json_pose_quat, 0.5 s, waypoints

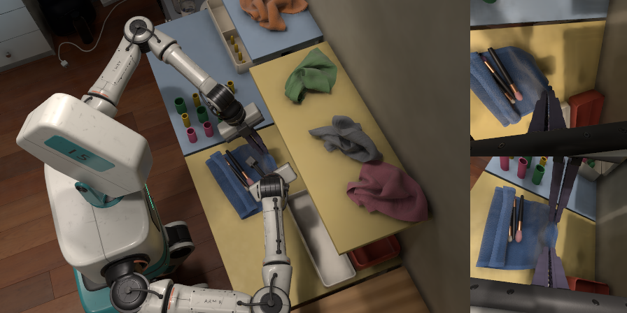R 503 31 120, 24 52 -82, 95 7 32, 3. L 500 126 121, 32 -28 -90, 95 6 32, 4. Base. Camera 267 -600 1515, 9 46 -88, 93 -35 -9
{"right": {"position": [0.503, 0.031, 0.120], "rotation": [0.082, -0.618, -0.727, -0.288], "gripper": 0.003}, "left": {"position": [0.500, 0.126, 0.121], "rotation": [0.221, 0.686, 0.694, 0.014], "gripper": 0.004}, "base": [0.000, 0.000, 0.000]}

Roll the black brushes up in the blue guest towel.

{"right": {"position": [0.542, 0.035, 0.080], "rotation": [0.079, -0.618, -0.724, -0.294], "gripper": 0.000}, "left": {"position": [0.540, 0.128, 0.080], "rotation": [0.227, 0.686, 0.691, 0.018], "gripper": 0.000}}
